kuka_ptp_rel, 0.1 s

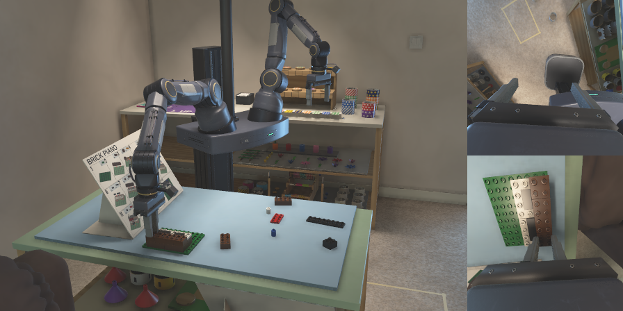R joints 60 63 16 43 -30 61 -73, 409 -687 69, 0 0 -100, 50 -87 0, 25. L joints 25 -9 20 132 -20 56 7, 272 264 317, 0 0 -100, 0 -100 0, 110. Torso joints 581. Base. Camera 1549 -1301 719, -73 61 -31, 65 76 -3

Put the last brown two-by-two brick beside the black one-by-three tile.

R: PTP_REL {A1 0.00, A2 0.05, A3 0.00, A4 -0.06, A5 0.00, A6 0.01, A7 -0.02}
R: GRIP(39.6)
L: PTP_REL {A1 0.00, A2 0.04, A3 0.02, A4 0.02, A5 -0.03, A6 -0.04, A7 0.05}
